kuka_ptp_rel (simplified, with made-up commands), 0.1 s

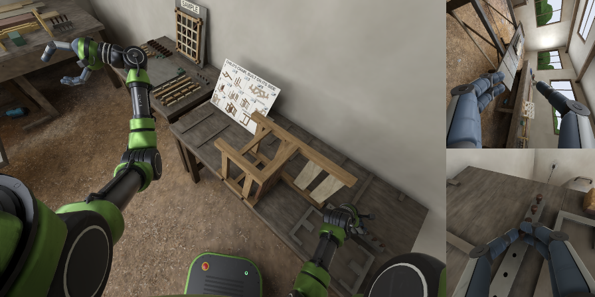R joints 32 -13 97 -36 -31 162, 367 -550 853, -14 -74 -66, -98 18 1, 3, tips 0 -11 145, 12 8 146, -12 10 147. L joints 15 43 82 -109 -77 -137, 566 597 1362, -40 87 -27, 12 34 93, 51, tips 0 35 145, 12 -34 146, -12 -34 147. Torso joints 705. Base. Head 8 55. Camera 105 11 1700, 56 8 -82, 14 -99 0

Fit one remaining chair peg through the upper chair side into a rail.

R: PTP_REL {A1 0.30, A2 -0.04, A3 0.23, A4 0.53, A5 0.03, A6 -0.66}
R: GRIP(0.5)
L: GRIP(51.9)
